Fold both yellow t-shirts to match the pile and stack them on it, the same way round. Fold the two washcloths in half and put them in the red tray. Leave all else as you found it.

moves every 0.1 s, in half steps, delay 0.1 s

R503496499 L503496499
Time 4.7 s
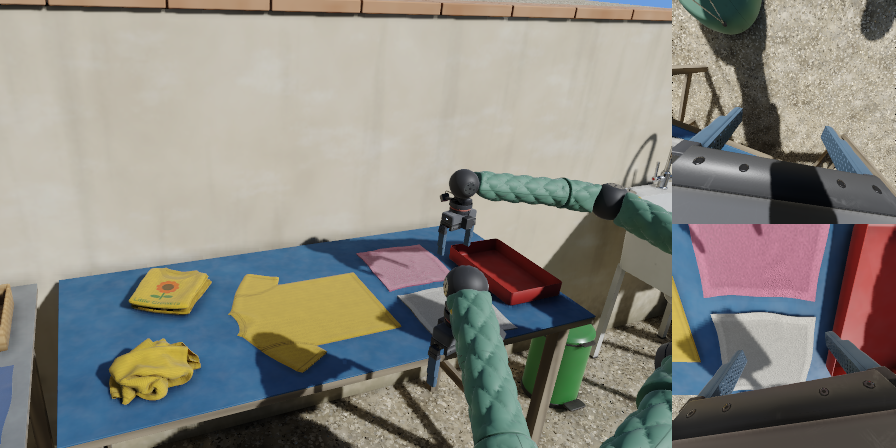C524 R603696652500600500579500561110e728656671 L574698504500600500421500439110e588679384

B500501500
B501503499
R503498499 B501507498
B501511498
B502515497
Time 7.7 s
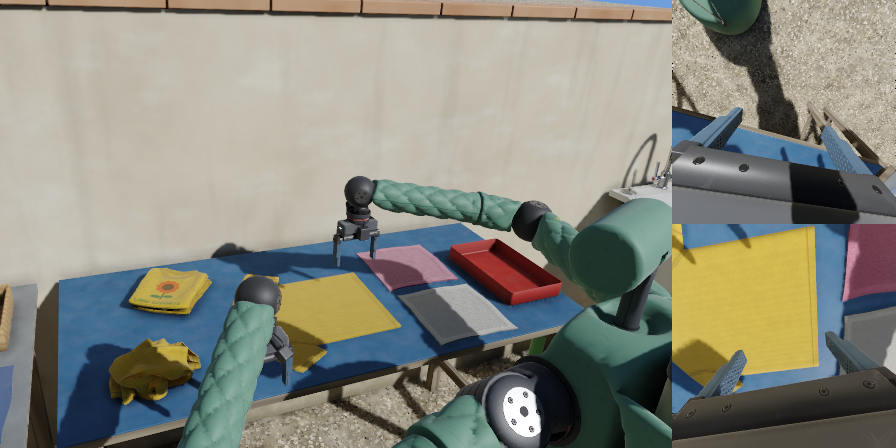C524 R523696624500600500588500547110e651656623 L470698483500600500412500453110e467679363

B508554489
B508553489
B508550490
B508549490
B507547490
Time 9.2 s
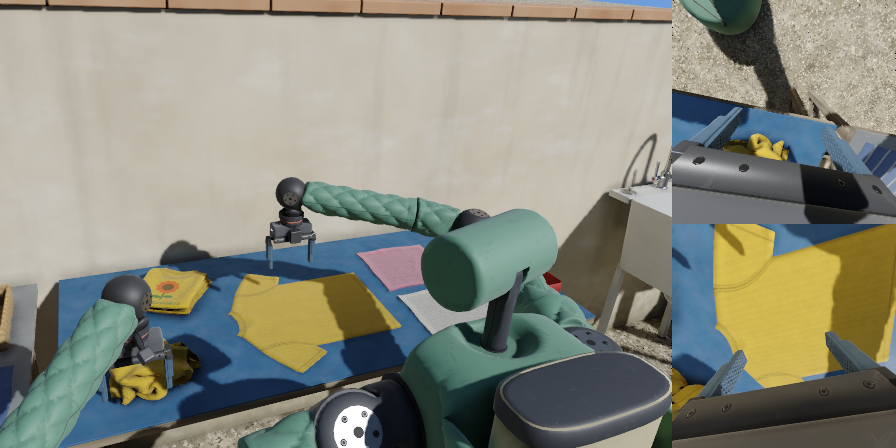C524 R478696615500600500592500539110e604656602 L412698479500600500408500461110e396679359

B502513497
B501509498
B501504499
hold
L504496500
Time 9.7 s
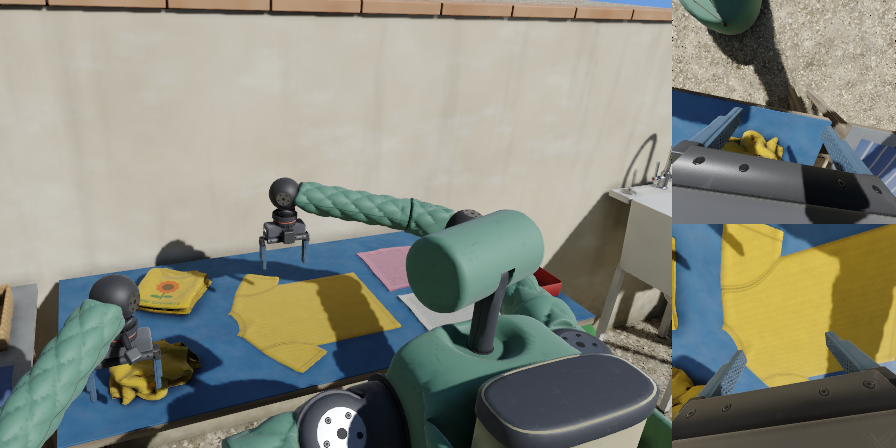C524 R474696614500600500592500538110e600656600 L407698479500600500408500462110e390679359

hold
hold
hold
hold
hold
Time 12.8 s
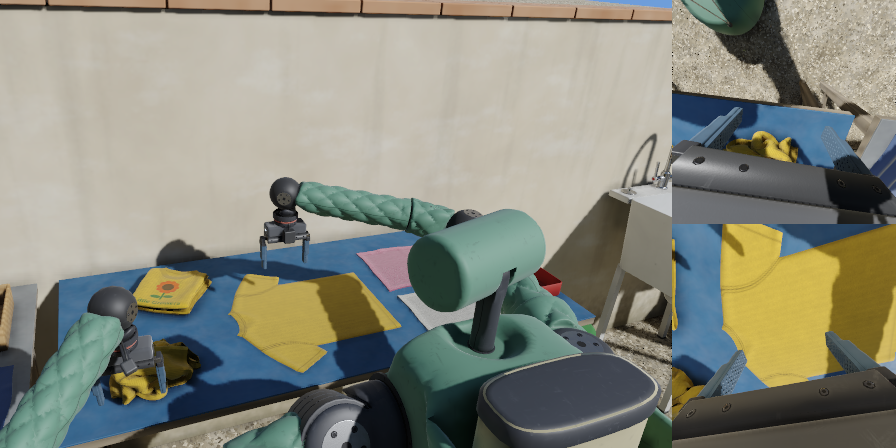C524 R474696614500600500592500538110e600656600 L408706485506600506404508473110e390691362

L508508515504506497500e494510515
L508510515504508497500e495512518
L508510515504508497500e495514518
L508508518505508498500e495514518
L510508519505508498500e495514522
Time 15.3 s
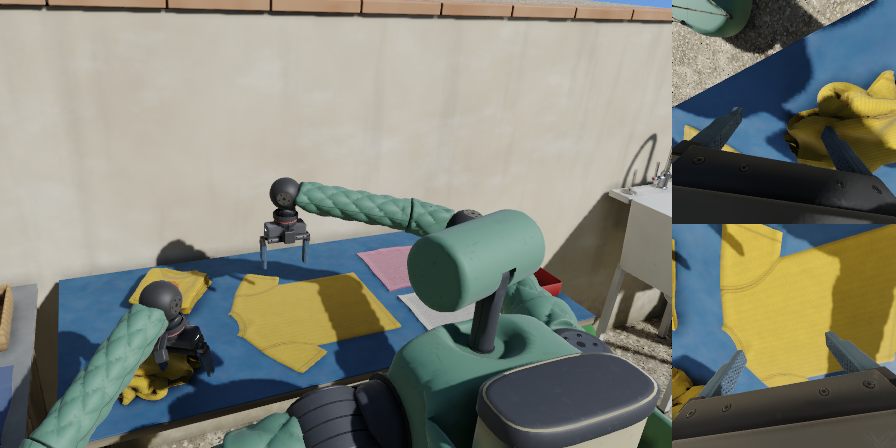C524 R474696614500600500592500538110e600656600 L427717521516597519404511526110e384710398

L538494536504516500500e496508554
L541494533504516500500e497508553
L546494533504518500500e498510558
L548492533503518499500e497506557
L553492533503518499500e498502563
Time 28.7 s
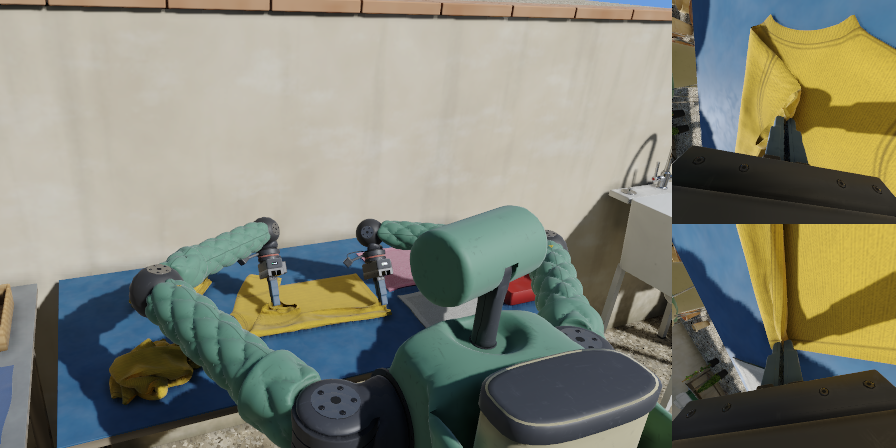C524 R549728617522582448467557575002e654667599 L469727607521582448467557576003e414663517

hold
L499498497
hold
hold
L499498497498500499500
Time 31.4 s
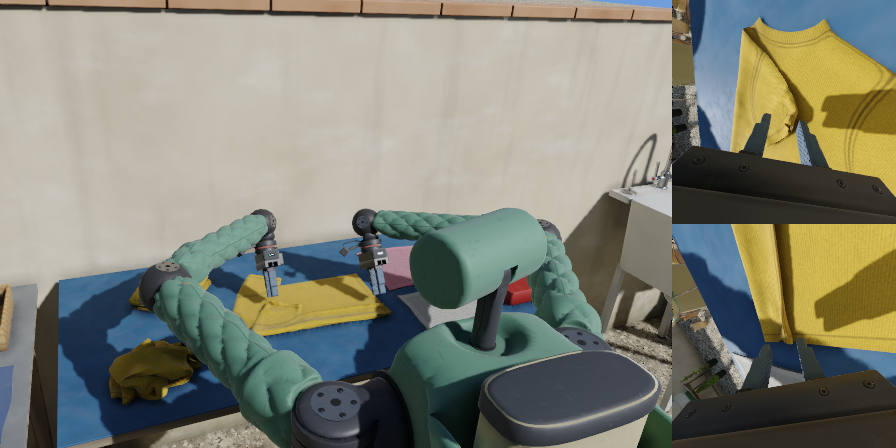C524 R545722626522584450467554577034e649660600 L465722616521584450467554577036e418663520

R472458560526500511500e471480503 L473460563526500511500
R472462560527500512500e474482502 L472462565529500513500
R471468564529500513500e474484502 L472470565529500513500
R470478565532500512500 L471478566529500513500
R470492565530500512500 L471494564529500513500
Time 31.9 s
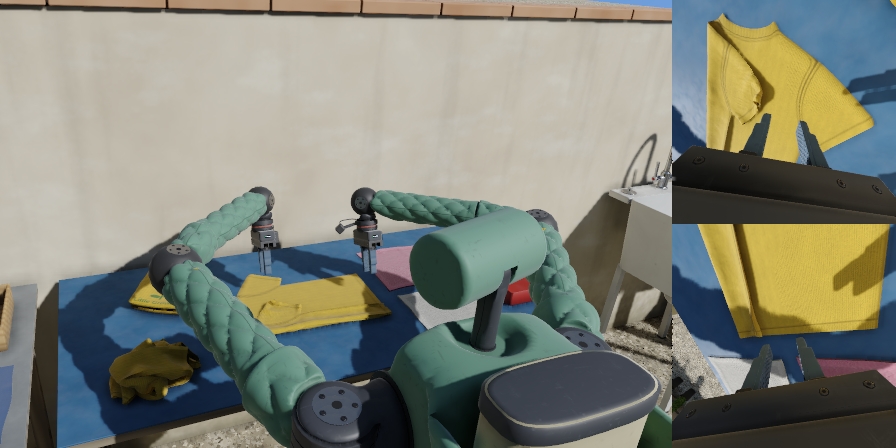C524 R538713642512595471462531587034e645653600 L458713633511595471462531587036e423654524

R470504565529500513500 L469504563530500512500
R470516565527500512500 L472514562530500512500
R472518560526500511500 L475520555527500512500e526514523
R478518545520500509500 L481520540520500509500
R487512529515500506500 L487512525513500505500
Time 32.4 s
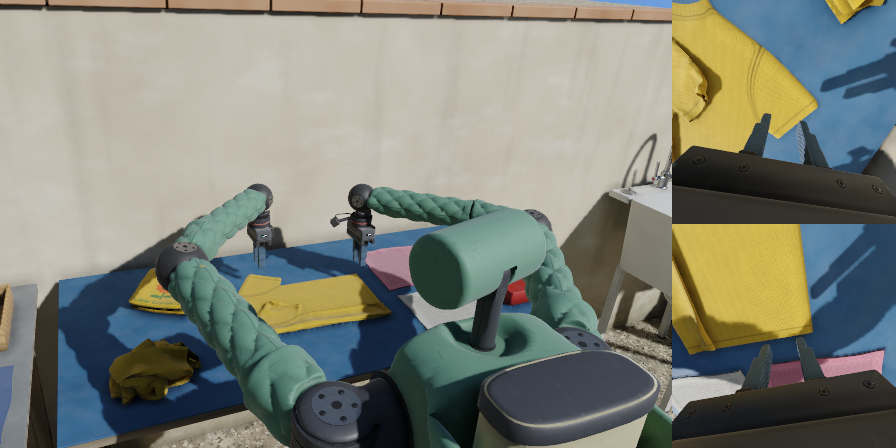C524 R530716660502600495460505592034e641653601 L451716650501600495461505592036e426653526

R493506512 L494506511507500504500
hold
hold
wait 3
R499496497 L497498496
L496498495
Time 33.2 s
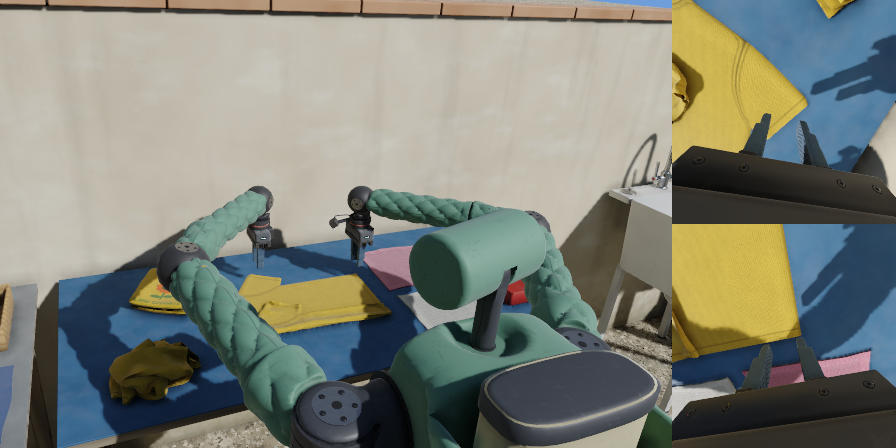C524 R529718662500600500460500592034e641655601 L450718652499600500461500592036e427653527

hold
L497496496
hold
hold
R498506499 L498508499
R497520501 L496520500
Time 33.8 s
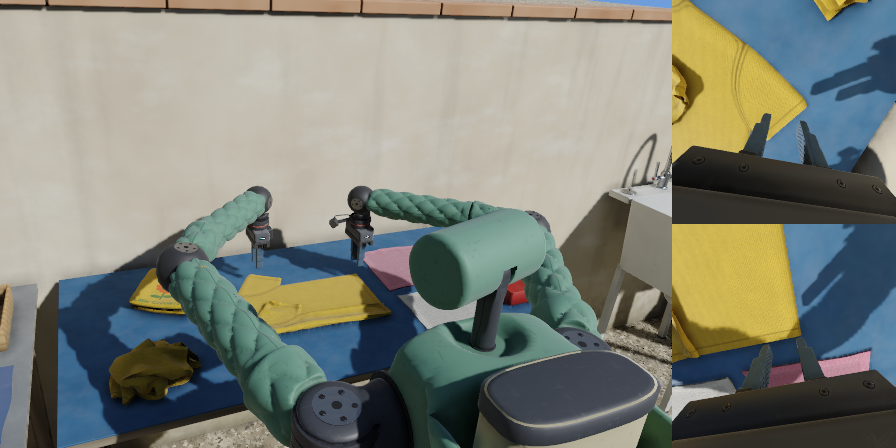C524 R529718662500600499460501592034e641655601 L450718652499600500461500592036e426653526

R497540505 L492540502
R496550507 L488550505
R497544505 L490544506
R498530504 L492530502e525530520
R500512500 L496512498e524518519
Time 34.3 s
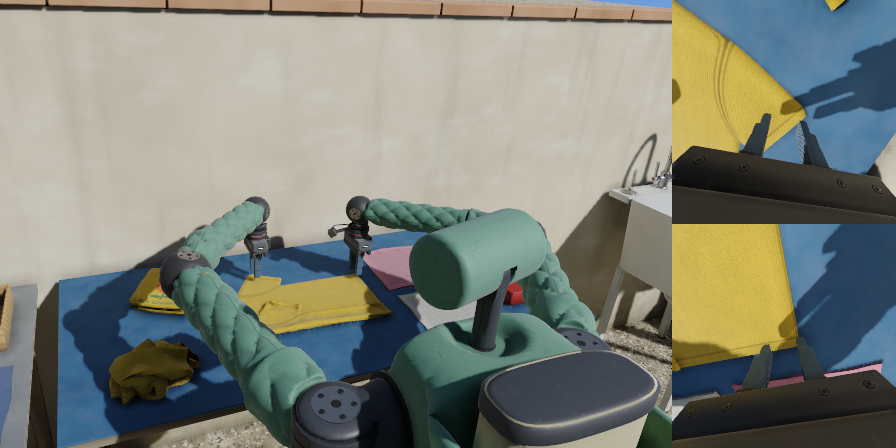C524 R528728664500600499460501592034e639660601 L448728654499600499461500592036e428660528

R499504497 L497506496
R500506496 L500506496
R500504500 L499504497
R500506500 L499506497
R499506497 L499504497
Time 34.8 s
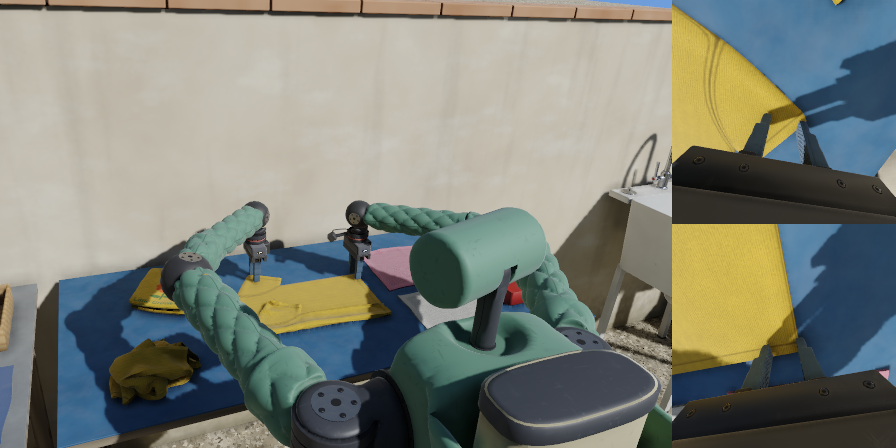C524 R528731664500600499460500592034e639661601 L447731654499600500461500592036e428661528

hold
L499500497
hold
hold
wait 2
R503498490500500500490 L504500488501500498490
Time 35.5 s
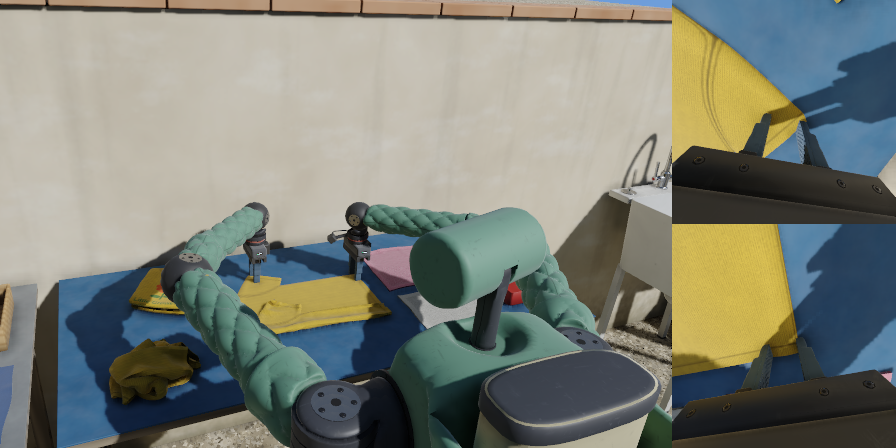C524 R528732664500600499460501592034e638662602 L447732654499600500461500592036e428661528

R507498483500500500490 L508502481501500498490
R507498483500500500490 L506502480500500500490
R503498486502500501490 L504502484500500500490
R500498491500500500490 L503502490500500500490
R500498496500500500493 L501502494500500500490
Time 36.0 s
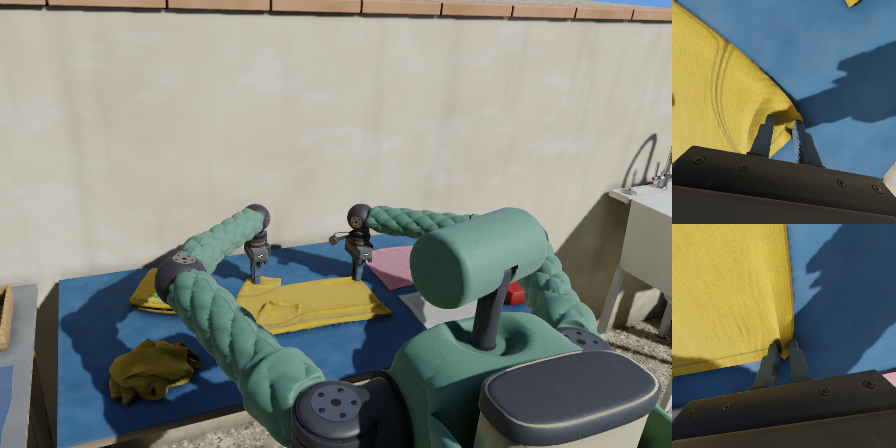C524 R530732662500600500460500592014e641662601 L448732651499600500461499592019e425661526

R499498497500500500493 L502502496500500500492
L502502496498500499492
L501502498498500499494
hold
hold
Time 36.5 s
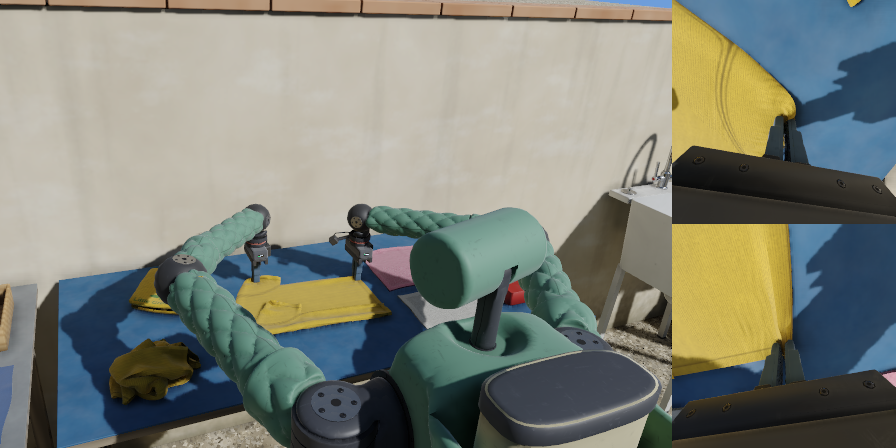C524 R530732661500600500460500592006e641662601 L449732651499600500461500592004e425661526

L500502496
hold
hold
R499494497 L500494496
R499490497 L501484494
R500482496 L503466490
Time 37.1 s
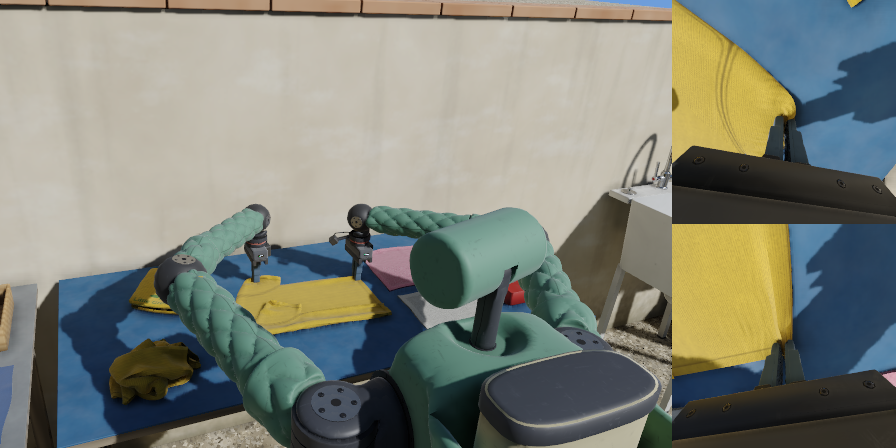C524 R530732661500600500460500592006e641662601 L449732650499600500461500592004e425661526

R502474492 L505448487e509484505
R504468488 L506440480502500501500e504476502
R505468487502500501500 L507440474
R505472487505500503500 L512446468505500503500
R505478487508500502500 L513452466508500502500
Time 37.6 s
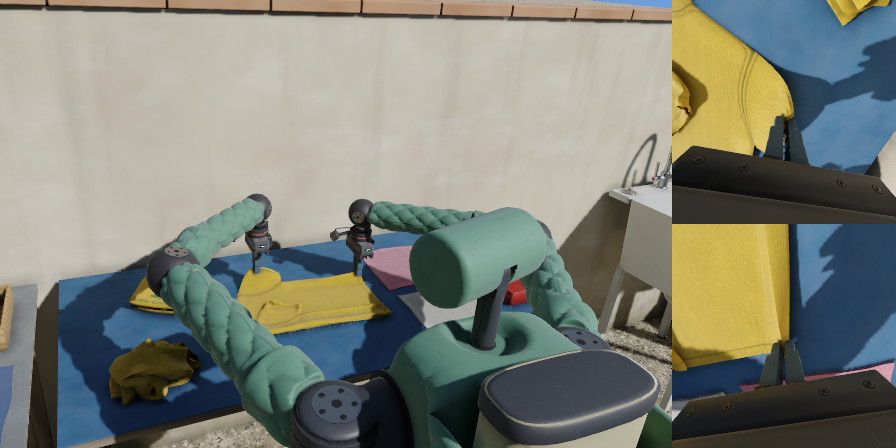C524 R530727660500600500460500592006e643660601 L450721647499600500460499592004e421654522

R504480484510500503500 L514458462510500503500
R506480480511500506500 L516460457510500503500e478484477
R509482480512502507500e518496496 L518466453511500506500e477480472
R509484480515500506500 L518470453514500508500
R507484479517500507500 L519472451517500507500
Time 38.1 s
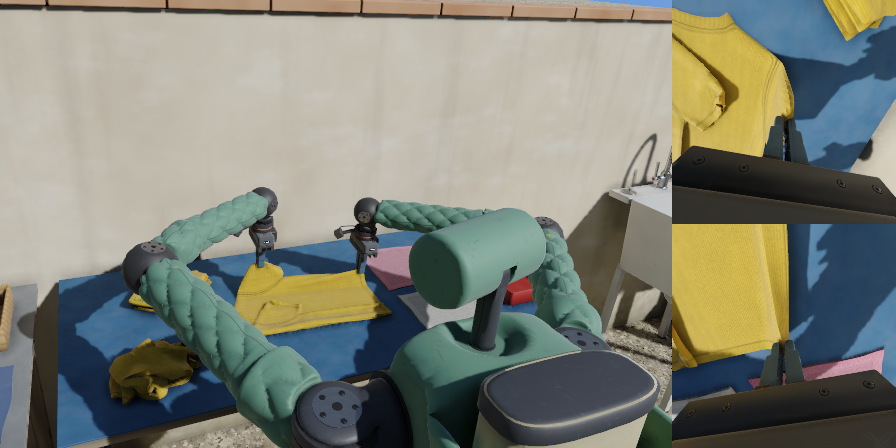C524 R532722656496599509461490591005e651657599 L454711637495599509460490591004e412646513

R507488479517500507500 L518478449517500507500
R507490479517500507495 L518480449517500507500
R510492478519500508500 L520486450519502508500
R508494477518500509500 L520492450519502508500e477496467
R510496478518500509500 L521496448519500508500e481494472
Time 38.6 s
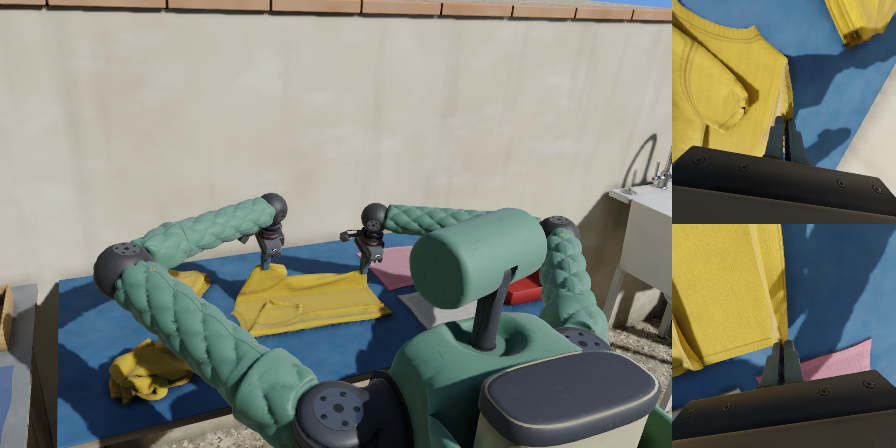C524 R534720651489596525462473588004e660656597 L459706625488596525462473588004e403643501

R508498477519500508500 L521498448519500508500
R510500478519500508500 L521502448519500508500
R507500479520500509500 L519506447519500508500
R509500480520500509500 L521508448519500508500
R509502480520500509500 L519514451520500509500
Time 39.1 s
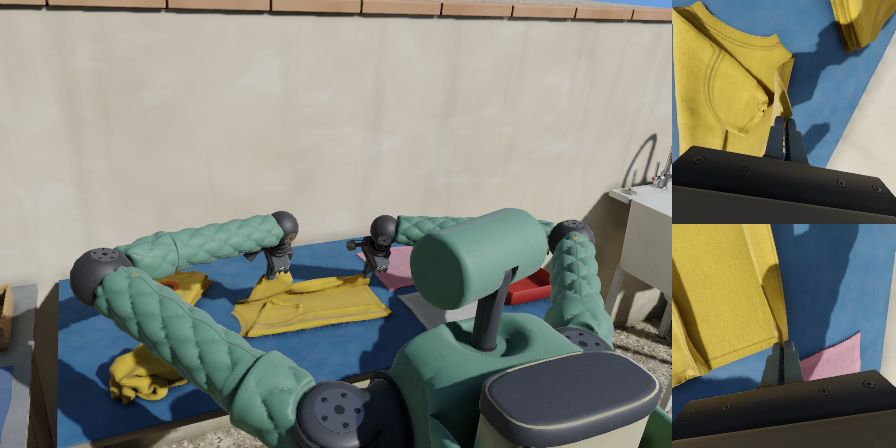C524 R536720646482590540465456583004e669657594 L465706611482589541465455582004e396641490

R507506479522500510500e514512494 L518518453520500509500
R508510481522500510500e514516494 L516526457520500509500e489522487
R507512483520500509500 L515532458520500509500e494520494
R505512487519500508500 L513536466517500507500
R505520487515500506500 L512546470513500505500
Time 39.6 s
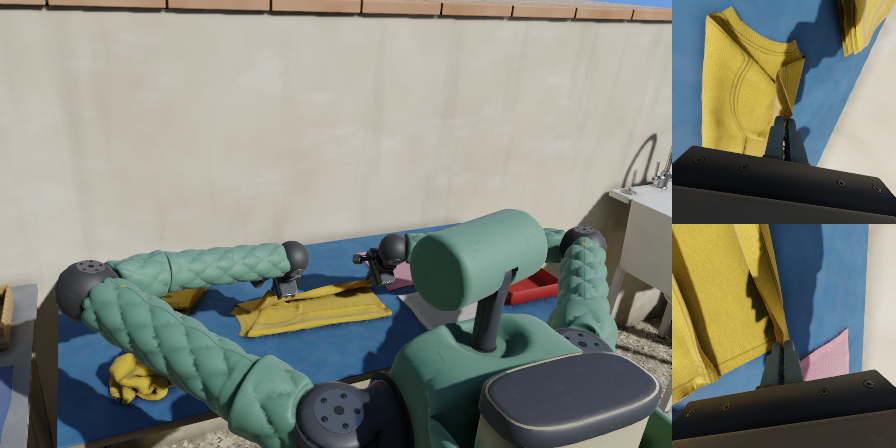C524 R538722641476579556469439573004e675660591 L469712600475578557469438572004e392644484

R503518490513500505500 L508546477511500506500
R503516490511500506500 L508546481511500506500
R501514494507500504500 L504534488
R500508496 L501522494504500502500
L499508497
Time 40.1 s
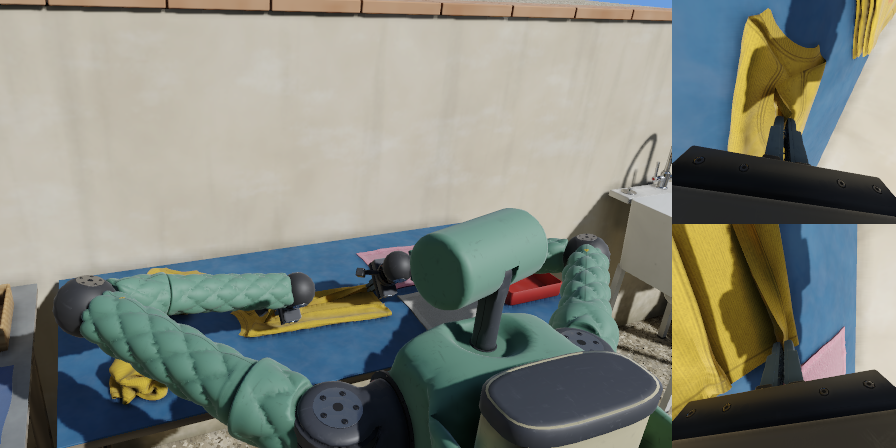C524 R539727639472571564472430566003e678665590 L471724595472571564472430566004e391653484

hold
L501498498
R501498498502500501500
hold
hold
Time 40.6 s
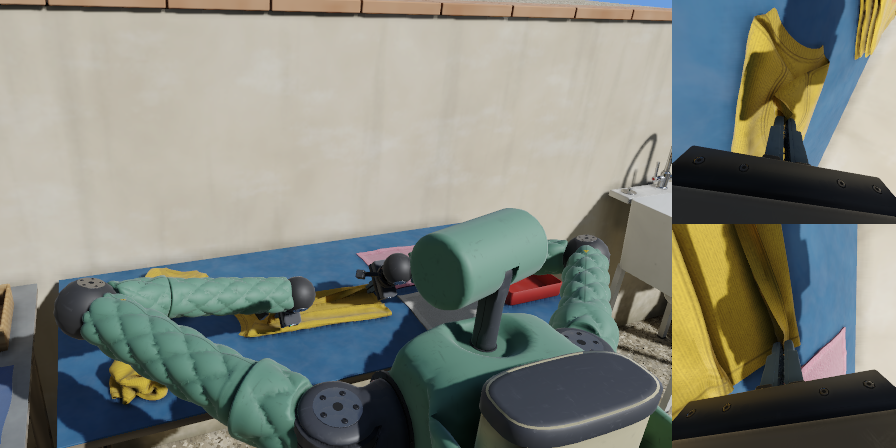C524 R539728639472571565472429565003e678666590 L471725595471571564472429565004e391654484

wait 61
R501492498500500500532 L500494496502500501532
R502490496 L500492496
R500488496 L500490496
R501488494 L503488495
R503486490 L504486488498500499500e504492505
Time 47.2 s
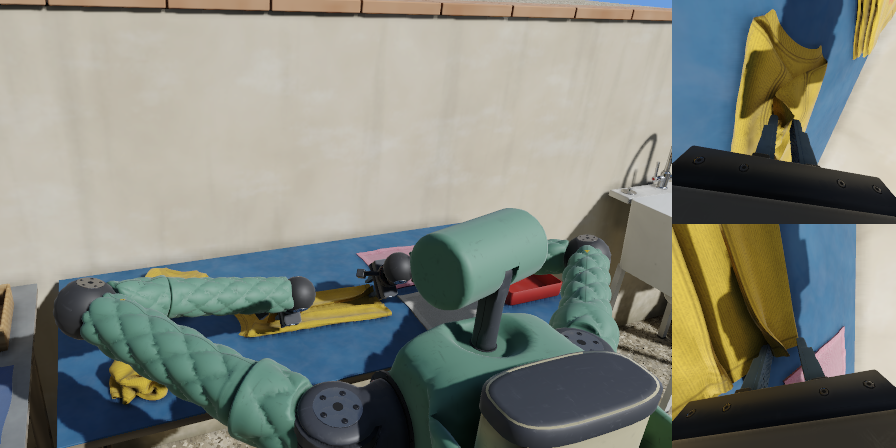C524 R539727639472571565472429565035e679666590 L471724594471570565473429565029e391654484

R508480481498500499500 L509484480e502488501
R512470468495500497500 L514474465496500498500
R518462458493502496500 L520464454493500496500
R518462453489506499500e506478497 L516460461488504496500
R517468455484514500500 L510460478485510499500
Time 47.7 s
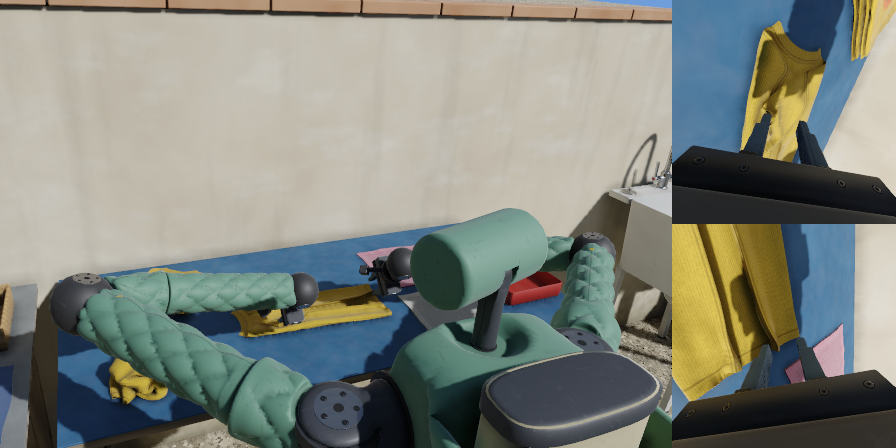C524 R542722633473573563471432567035e681663589 L474719588472573563471431567036e390650482

R515472463480520503500 L506462494482512500500
R515478467478524504500 L506468501479514500500
R515478472478524504500 L511468506479516500500
R515480472478524504500 L513470505479516500500
R512480473479524505500 L515470506479514500500
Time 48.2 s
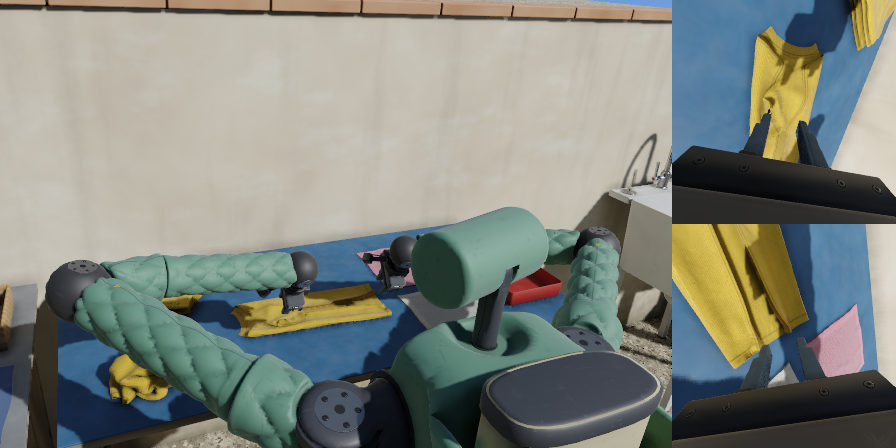C524 R546715624481582553486444582035e682659588 L477711586479582553479443580036e391642481

R513480475478526507500 L519472508479514500500
R513484480479524505500 L521474511480516499500
R511486483478524504500 L522476514480516499500
R510488485478524504500e492496502 L523480517479516500500e526480536
R509490487479524505500 L525484518481514501500e531486544
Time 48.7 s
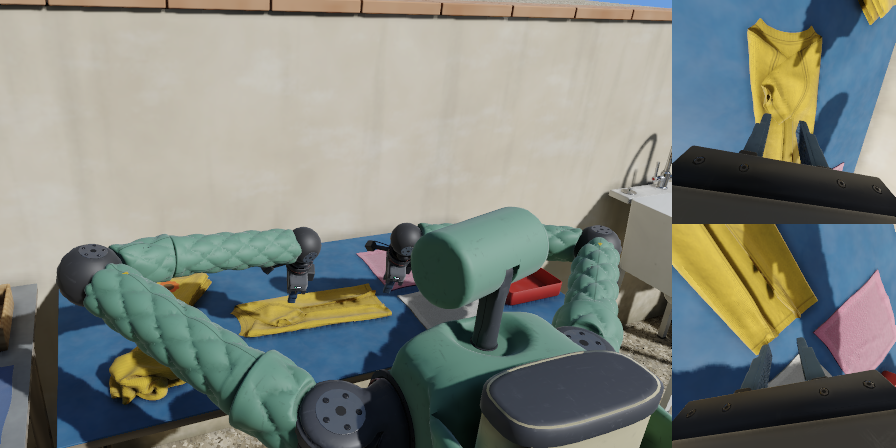C524 R549711618487591540508461592035e682658588 L482704589486591539491459591036e395635486

R509490491479524505500 L526486519481514501500e530494546
R508492493479522505500 L524488519482514500500e530498546
R505496496485516503500 L518494517487510500500
R502496496490512502500 L510496510491506500500
R499496497 L505496503
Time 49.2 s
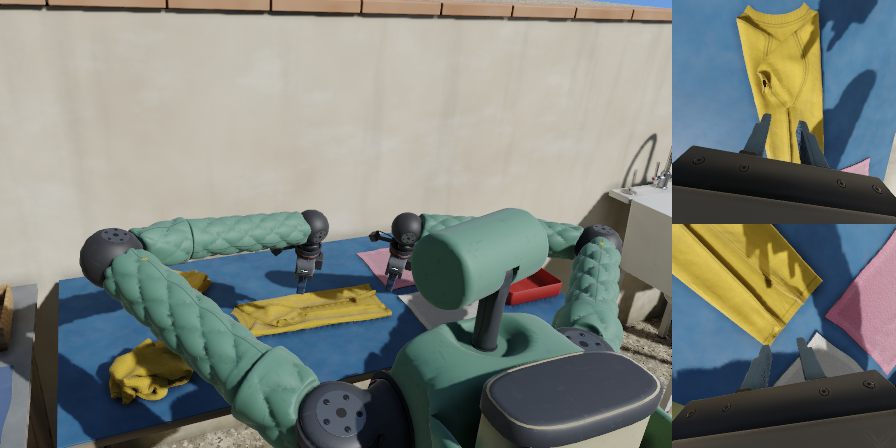C524 R552710616490596525527479594035e683657588 L488702594489596525503475597036e402632495

R499496497
hold
hold
R499498497499502502504 L504498502498506499504
R499498497499506502500 L510498510496512500500
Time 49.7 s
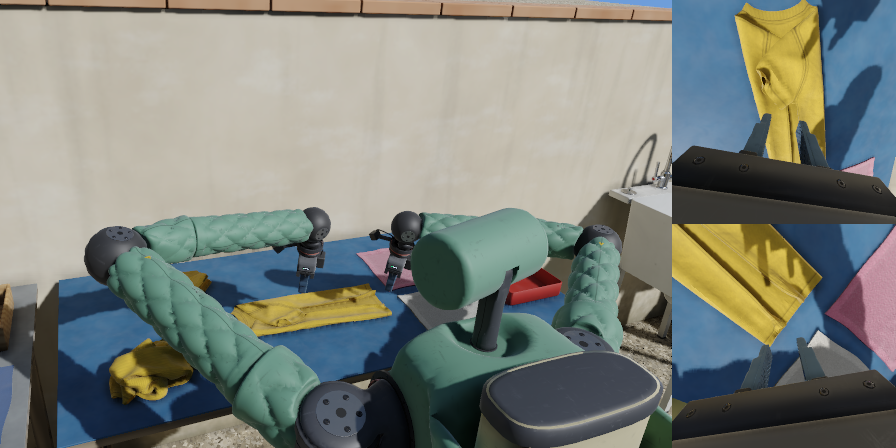C524 R552710616490597524530480593035e683657588 L489702595489597524504477597036e403631496

R500498496497514501500 L519500524494518499500
R500498496496518500500 L528500533492526498500
R500500496495520502500 L532502538490530497500
R499500493494522503500 L536504542488532498500
R499500493494522503500 L538506543488532498500e544518558
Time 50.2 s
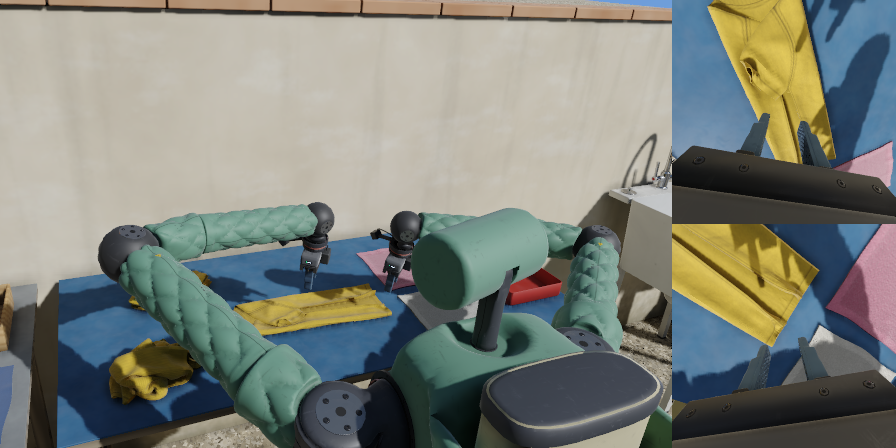C524 R552711616491597522541484590039e682658588 L494702602494598519522483596040e408634504

R499502493493522501500 L540508544488532498500e549518560
R499504493493524501500 L542510545488534496500e551524561
R499506493495522502500 L544512544490534497500
R498506492495522502500 L544512544490532497500
R498508492495522502500 L548512546488532498500
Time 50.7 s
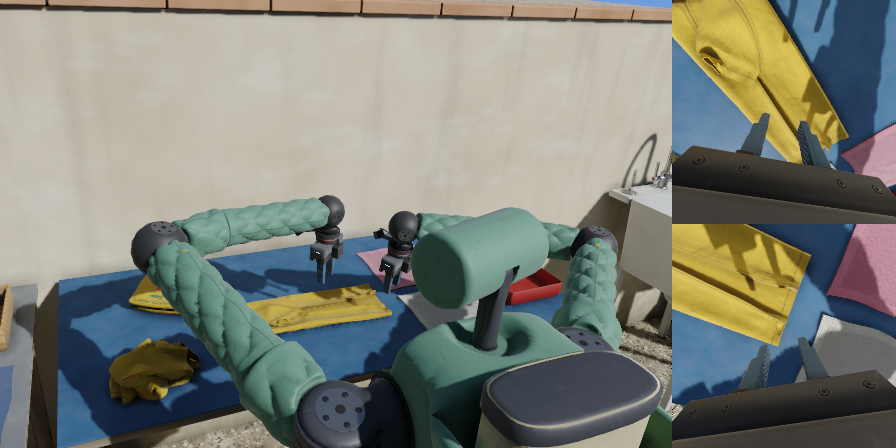C524 R552712615494598517559490580039e681659589 L505705614501600508549493587040e419637517

R498508492495522502500 L547514548488532498500
R499510493494524503500 L550516547489534499500e576532566
R499508493492522502500e491506504 L548518546490532497500e574530557
R498510492493522501500 L550516547490532497500
R496510491496524503500 L553520549493530496500
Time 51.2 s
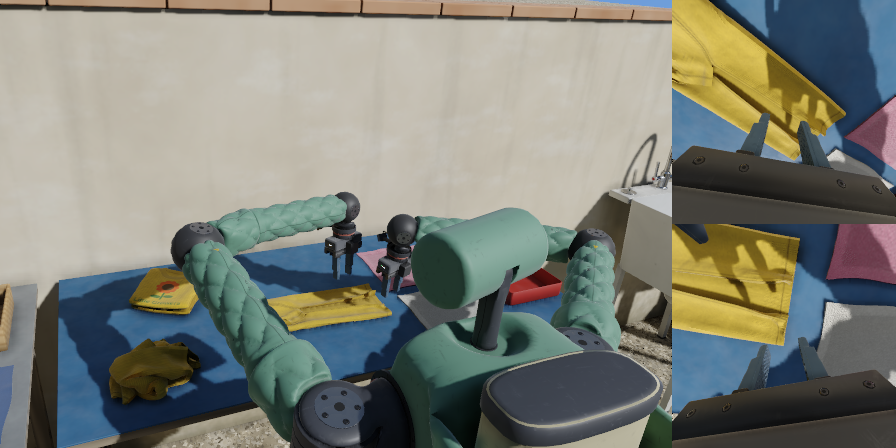C524 R552715614495599512575496567039e680660589 L518710627503600496573501569040e436644532

R496514491498526504500 L559526552496528495500
R496518491498528504500 L561532555497528496500e597546556
R494524490499526502500 L557540551499526497500e591542546
R495534493499522502500 L540550535501522498500e572548536
R495542493499520502500 L524558519502520496500e551552527
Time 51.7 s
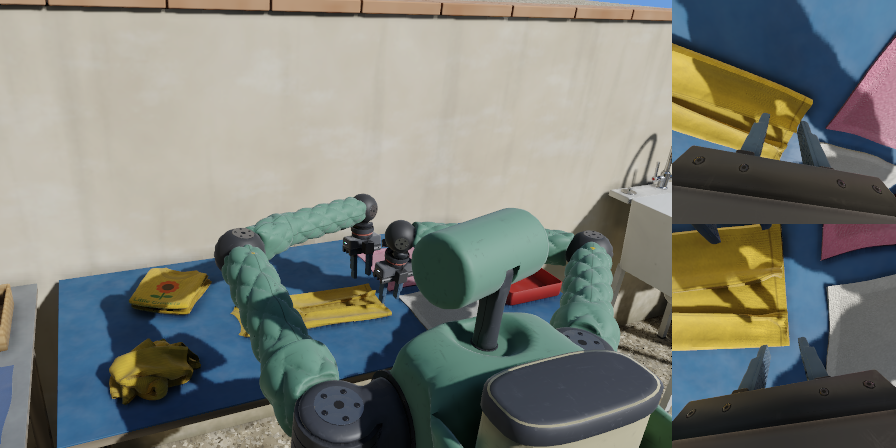C524 R551720612495599511588499548039e679663590 L533718641504599490588501548040e456652544

R497538496 L508550506501512498500e531542514
R497528496 L501534498
R499516497502500501500 L499518497
R499508497 L499508497
R499504497 L499504497
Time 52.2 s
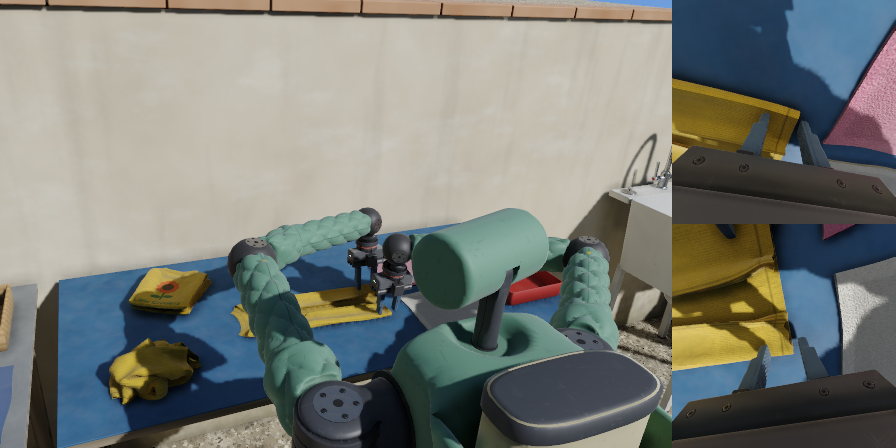C524 R551730611495599511592500540039e678667590 L536730644504599489592500539040e461659547

R499504497 L499506497
R499504497 L499506497
R499506497 L499504497
hold
L499502497
